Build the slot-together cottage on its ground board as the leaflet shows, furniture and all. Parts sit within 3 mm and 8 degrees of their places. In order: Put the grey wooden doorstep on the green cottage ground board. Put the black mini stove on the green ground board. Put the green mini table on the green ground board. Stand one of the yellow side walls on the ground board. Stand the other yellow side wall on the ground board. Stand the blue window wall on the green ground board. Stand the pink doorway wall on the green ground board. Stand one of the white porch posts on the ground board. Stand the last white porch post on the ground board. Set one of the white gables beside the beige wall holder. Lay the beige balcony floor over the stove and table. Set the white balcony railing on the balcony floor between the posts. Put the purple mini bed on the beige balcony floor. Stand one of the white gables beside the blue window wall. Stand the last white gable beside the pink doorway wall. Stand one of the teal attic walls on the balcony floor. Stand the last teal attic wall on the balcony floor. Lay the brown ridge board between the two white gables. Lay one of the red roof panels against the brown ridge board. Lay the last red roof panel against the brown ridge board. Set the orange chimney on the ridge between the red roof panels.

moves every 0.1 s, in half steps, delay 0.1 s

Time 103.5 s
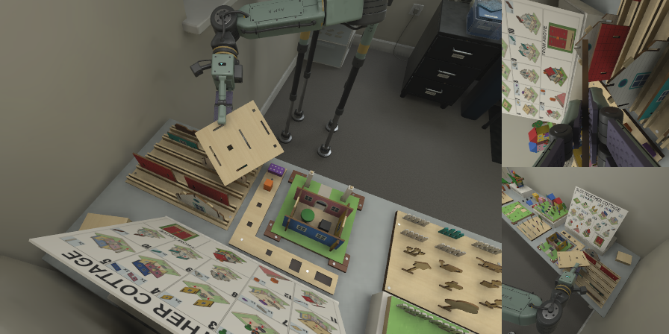C556 R485609361503547412500589547005e572569426

R595530448473476489500
R592532448469478494500
R590532449468480495500
R589530448468482495500
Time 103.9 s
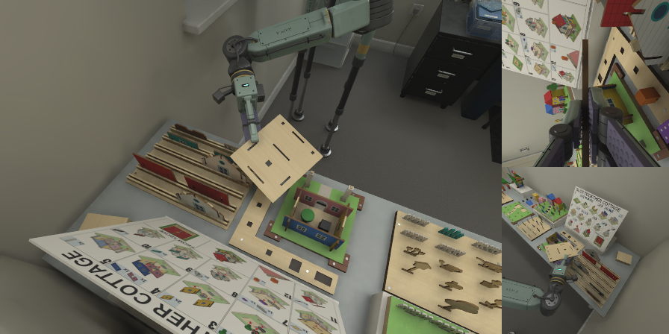C556 R504616351521528406499596528005e577573424

R584530451468482495500
R575536459471478496500e486524496
R559538467475478498500e467520498
R533532481483484498500e469526497
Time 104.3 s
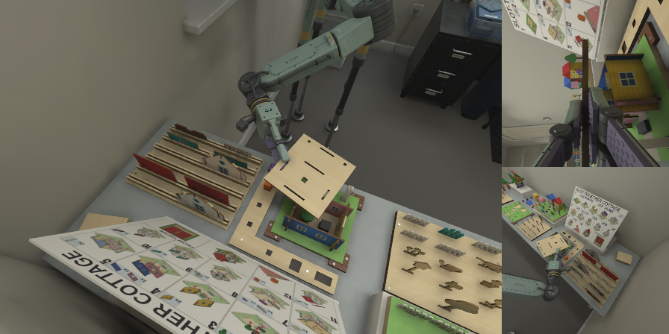C556 R521623341535506407500600506005e575578423

R515528493492490499500
R503516500
R500506500499498498500
R500500500
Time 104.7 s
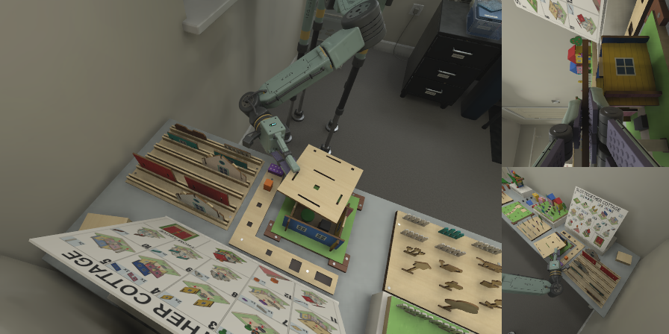C556 R524628339541500409500600500005e573582422

hold
hold
hold
R498498501
R497498500
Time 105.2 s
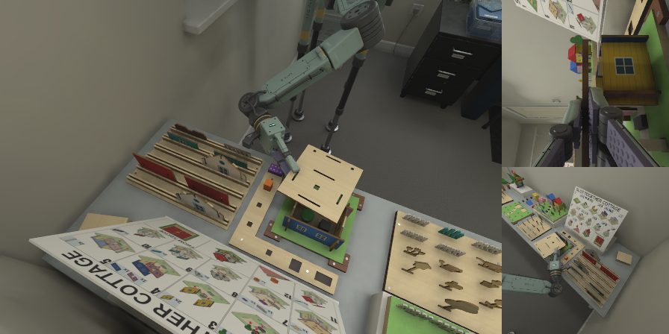C556 R524628339541500409500600500005e572582422

hold
hold
hold
R501506502
R503512500503500500500e496496501
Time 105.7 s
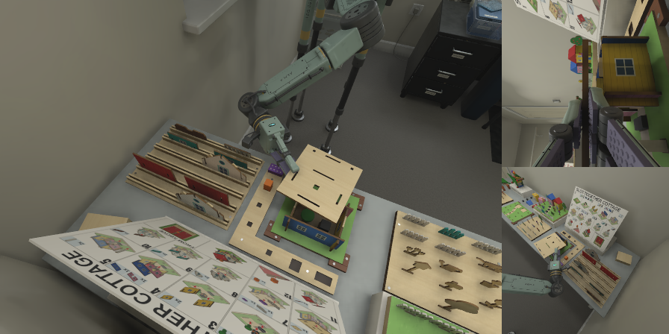C556 R524628339541500409500600500005e572583422

R503514500e490488503
R500510500e490490503
R500510500e494496502
R500508500
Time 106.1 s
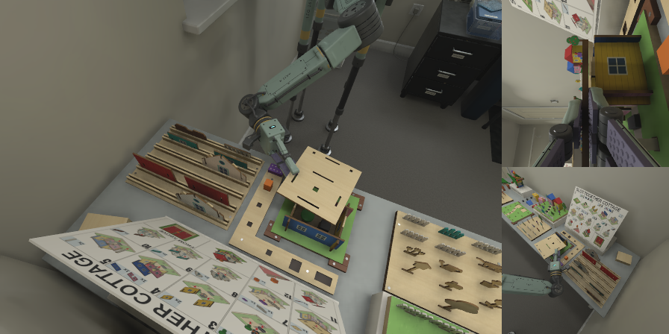C556 R524631339541501409500600501005e570581423

R500504500
R498502501
R500502500
hold
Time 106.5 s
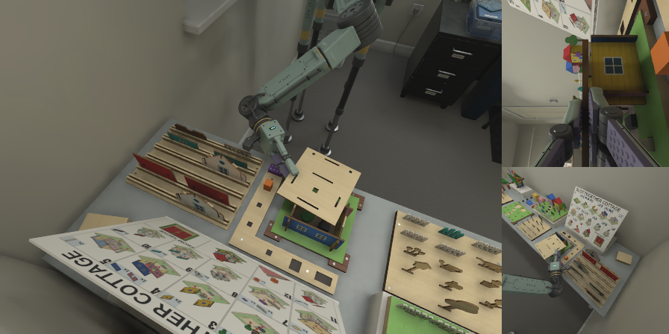C556 R524631339541501409500600501005e570582423

hold
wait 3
R498502501
R498504501
hold
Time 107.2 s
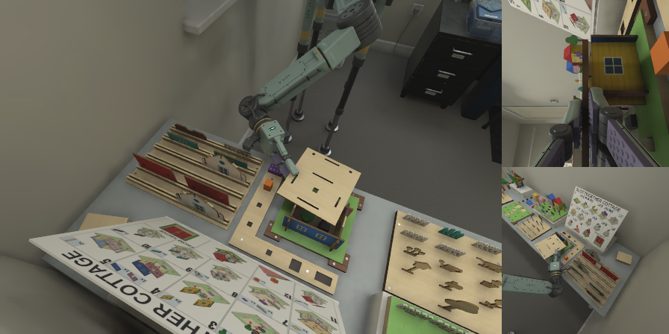C556 R524631339541500409500600500005e570582423

hold
hold
hold
hold
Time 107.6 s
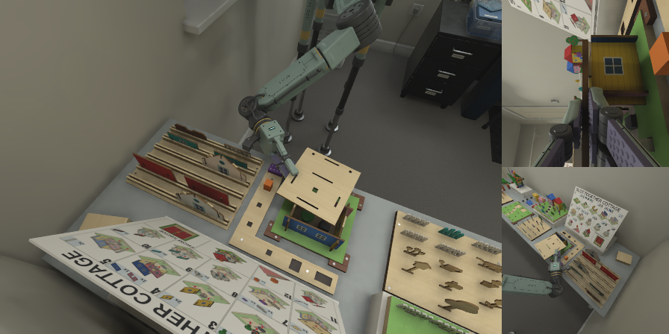C556 R524631339541500409500600500005e570582423

R500502500501500502518
hold
hold
hold
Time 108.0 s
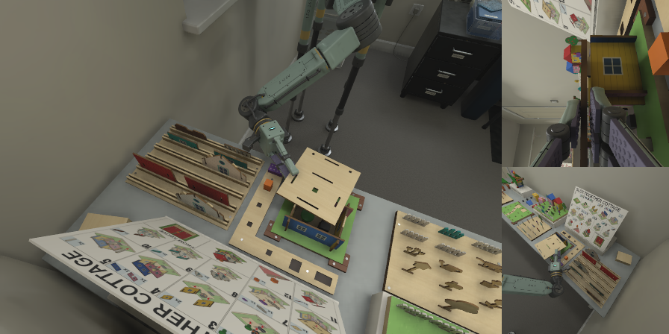C556 R524632339541501409500600501016e570582423

hold
hold
hold
R496500511
R489500527
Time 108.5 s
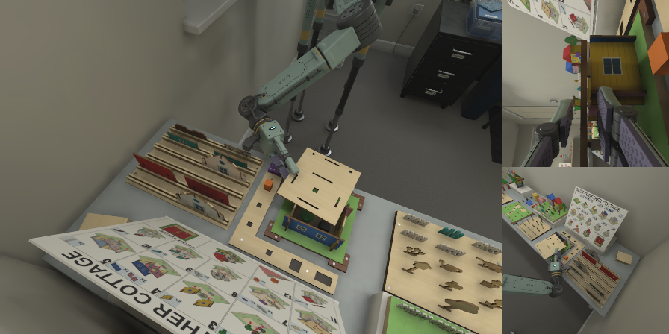C556 R524632340541501409500600501024e570582423

R482500541
R480500548
R486498543504510499500
R495498535510522497500
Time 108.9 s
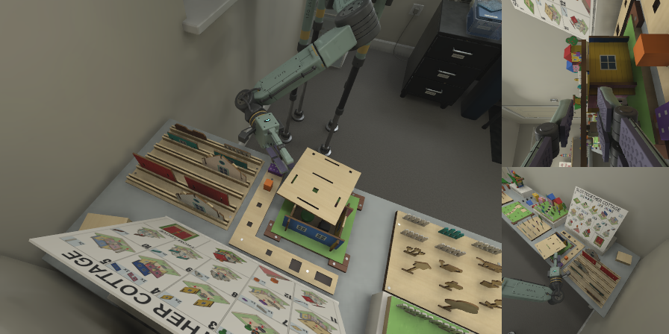C556 R520632349539502408500600502024e569580423

R509494529515528496500
R514494527517530496500
R518494524522532498500
R520496525524532498500e586450520
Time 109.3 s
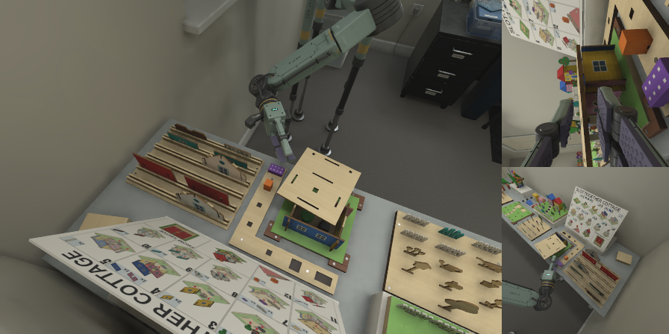C556 R522631355518513402504599514024e583568425

R520496525524530498500e597466521
R520496525524528498500e602480523
R520496525526528500500e605484527
R522496523527528501500e608492533
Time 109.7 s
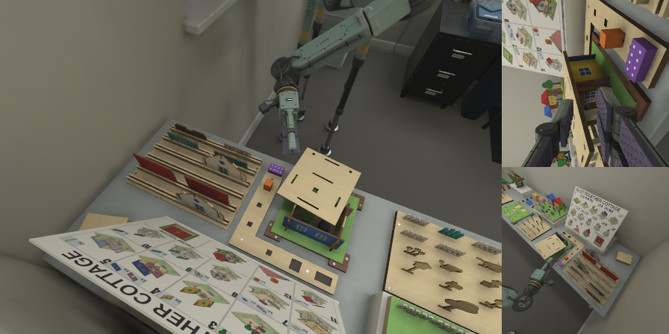C556 R527630361498530405510595530024e604563430

R523496522528528503500e600494540
R525496521528526503500e601498544
R536496512524528507500e607518549
R548498499516530510500e621546556
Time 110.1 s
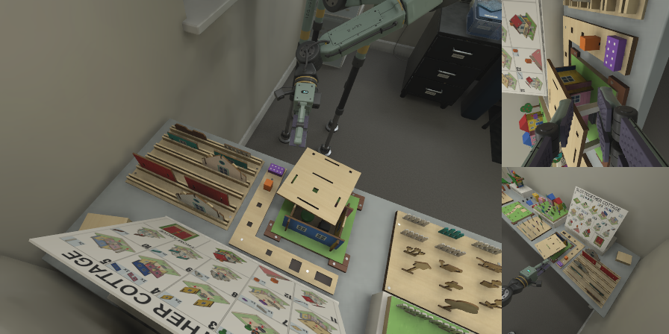C556 R532629365479547414515588545024e624563439

R560500485504530515500e626586559
R558498476491528518500e614608559
R555500473484528521500e595614562
R549502475480528519500e578614563
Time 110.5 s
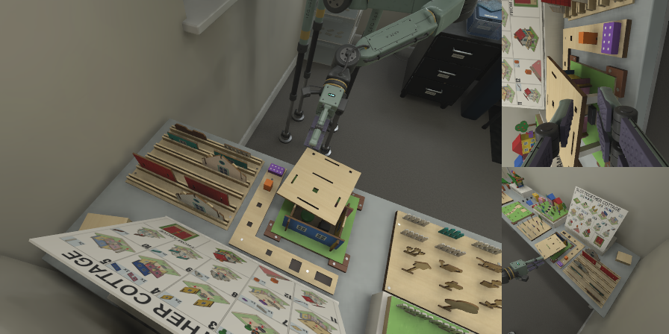C556 R544629361457541420514591540024e648582451

R548506479480528519500e560612560
R543506480478528518500e542602554
R543506480477530516500e528588547
R540506483479530515500e518562534
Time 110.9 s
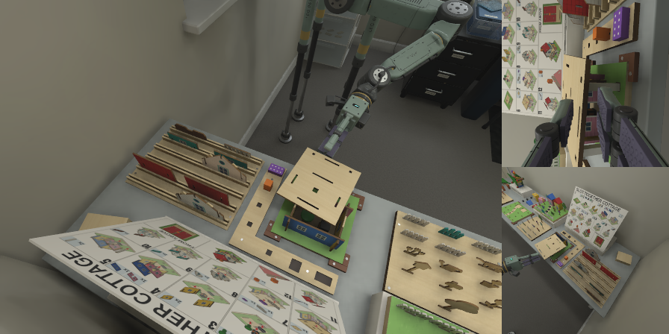C556 R553629357437523426508597523024e658602463

R539506484480530514500e508538519
R534508485479530512500e500520503
R530504486480530511500
R527506486482532510500
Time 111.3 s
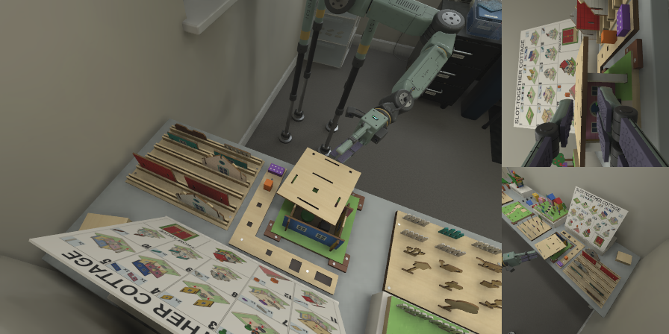C556 R561631353421506439503600507024e658607464

R514504489487528506500e479482465
R501502492493518504500e481476467
R495498497498508501500
R496500498500504500500
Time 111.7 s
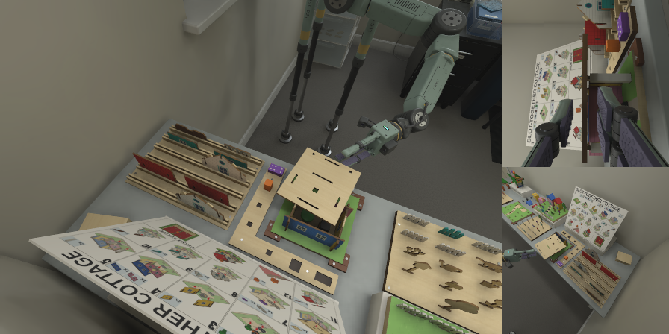C556 R562632352413501451500600501024e655603458

hold
hold
R491500495500498500500
R480500488
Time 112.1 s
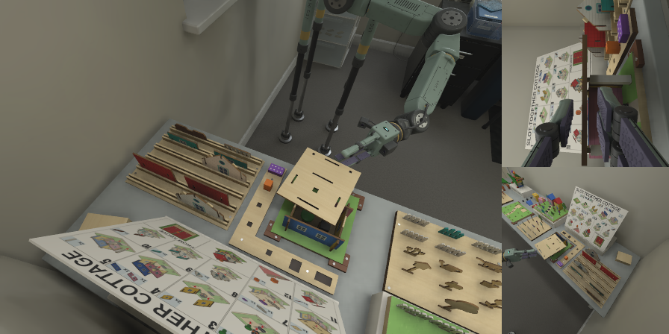C556 R561631351413501451500600500024e654603458

R469500481498498501500e481498477
R465500480e477490472
R470500483e480486475
R480502488
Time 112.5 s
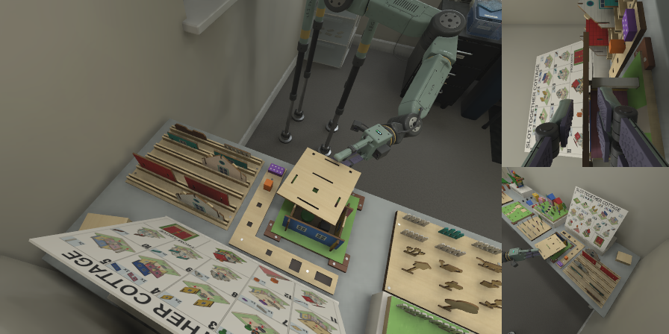C556 R555631347413500451500600500024e650602452

hold
hold
hold
R500500500
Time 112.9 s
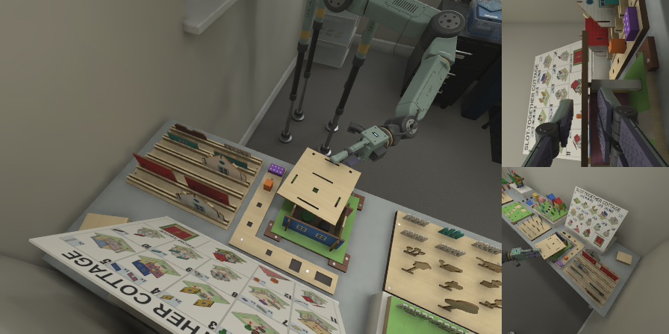C556 R554631347413500451500600500024e649602451

R499500498500500500476
hold
R500500500
hold
hold
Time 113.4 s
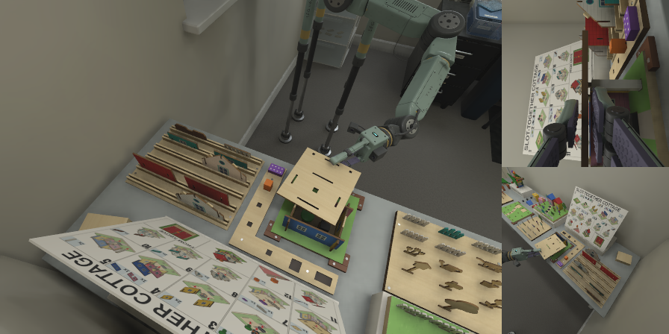C556 R554631346413500451500600500006e649602451

hold
hold
hold
R500498500
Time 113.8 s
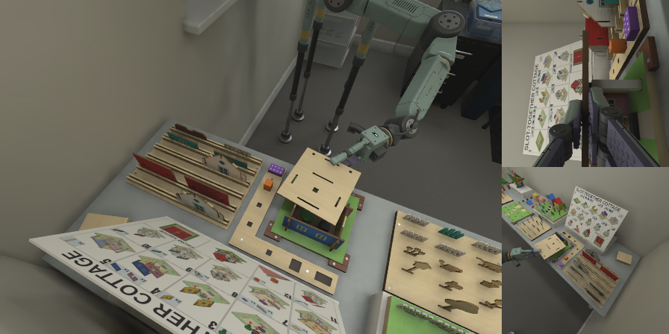C556 R554631347413500451500600499006e649602451

R500488500
R499476496500498500500e499476496
R495470475500490500500e492474491
R492472455500484500500
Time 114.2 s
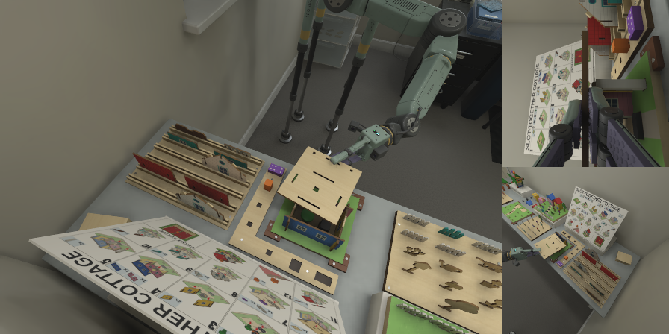C556 R554629346414500449500600500006e649598451

R491484448500482500500
R492506455500484500500
R494514471498488501500
R498518491
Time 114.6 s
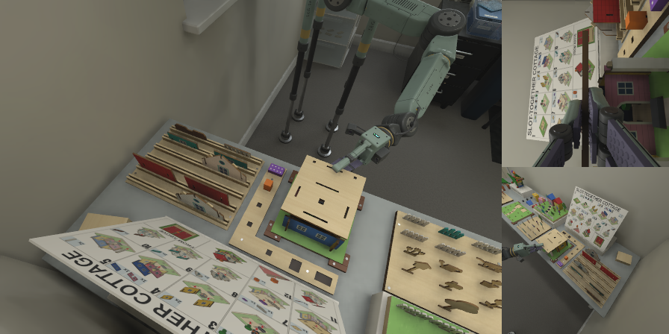C556 R552626336420500440500600500006e645602447

hold
R503504500
R500500500
hold
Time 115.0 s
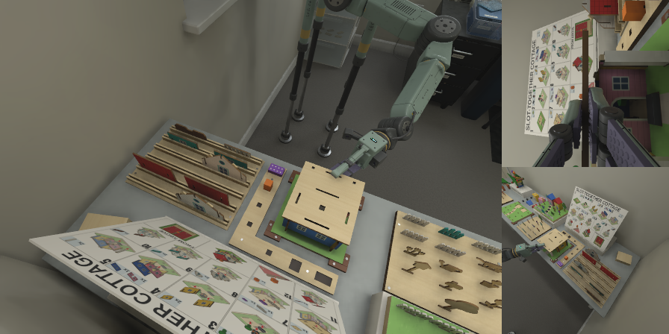C556 R552629336421500439500600500006e645604448

hold
R500500500
R500502500
R500508497
R500510497500502500500
R500510500
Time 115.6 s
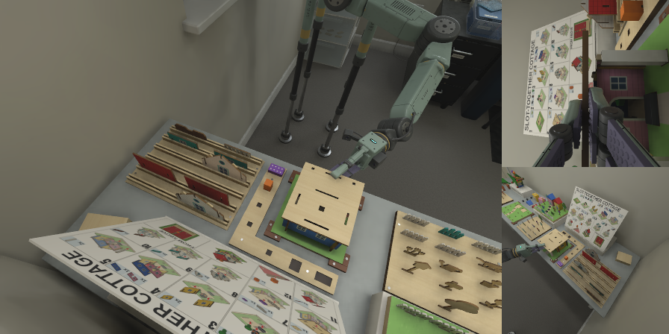C556 R552630335421500439500600500005e645604447

R500508500
R500508500
R500506500
R500506500
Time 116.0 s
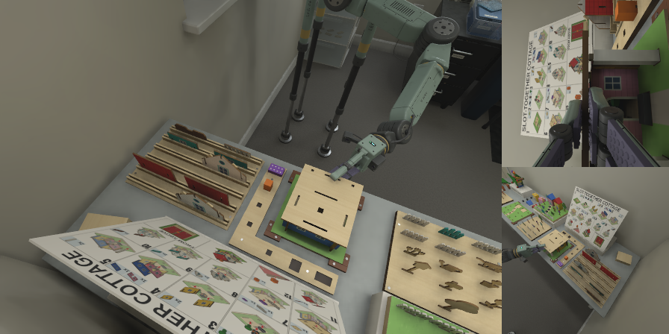C556 R552631335420500440500600500005e644605447

R500506500
R500506500
R500504500
R500502500
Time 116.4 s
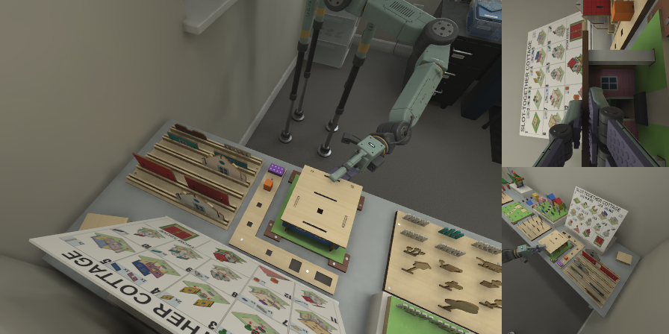C556 R552633335420500440500600500005e644606447

hold
hold
R500502500500500500518
hold
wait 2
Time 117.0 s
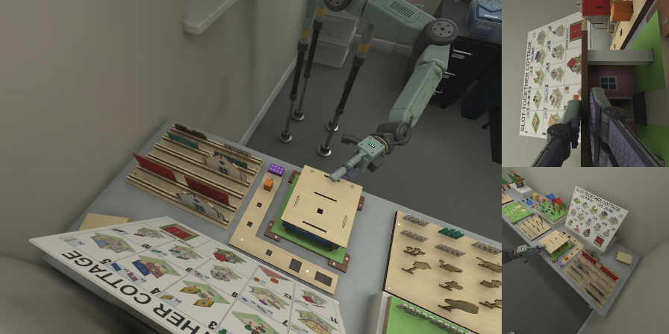C556 R552633335420500440500600500015e644606447

hold
hold
R508500506
R521500516
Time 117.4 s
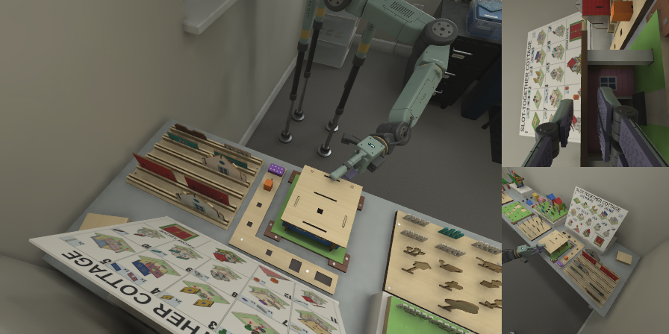C556 R552633336420500440500600500024e644606447

R533500525
R537500529
R530498524503498497500
R515498519508496494500
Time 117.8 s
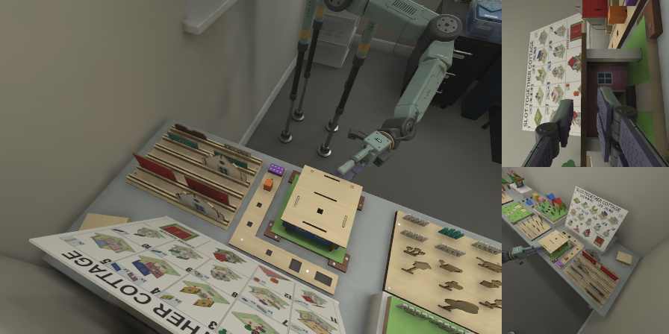C556 R559633341421501439501600501024e650604453

R498500517514492489500
R485504520521488485500
R476506527526486481500
R470510535529488479500
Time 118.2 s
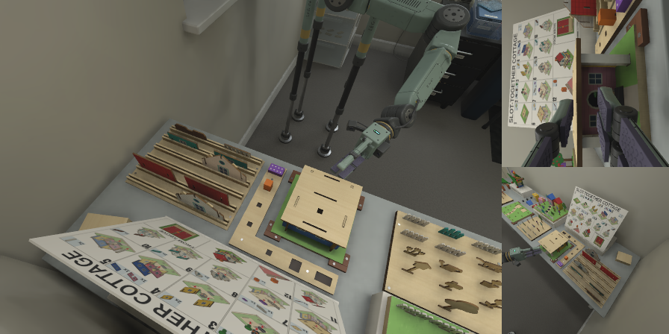C556 R557633345427517434510598515024e653597456

R466512544531488477500
R459512551531490477500
R456512557529490479500
R451510563531492477500e468418480
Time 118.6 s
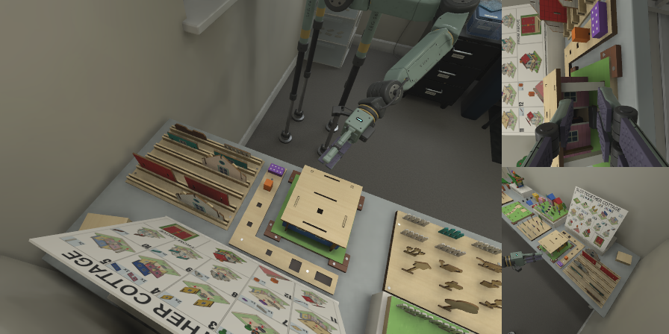C556 R549636355437542435523590537024e651585455

R449510573531494477500e459406479
R448506579529494476500e451406478
R447508587531494477500e459444479
R450506590531494477500e468478477
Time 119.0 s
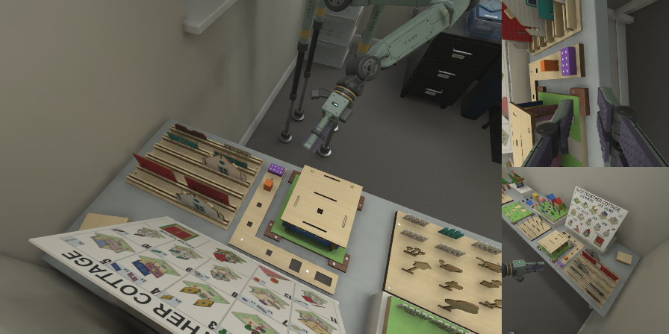C556 R538637372449565444534575556024e643569450

R452504596531494477500e470498473
R453500601532494476500e463494468
R457500602532494479500e459496466
R460498603532494479500e452496464
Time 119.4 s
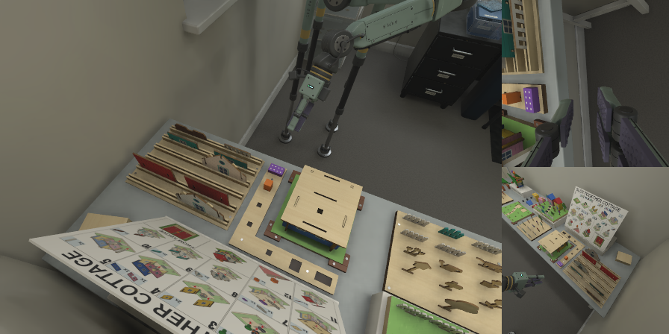C556 R529638392463583458542555572024e636568444

R463494603532494479500e444484466
R467490602531494477500e440488464
R472488601531494477500e441500463
R477486602532494476500e438496466
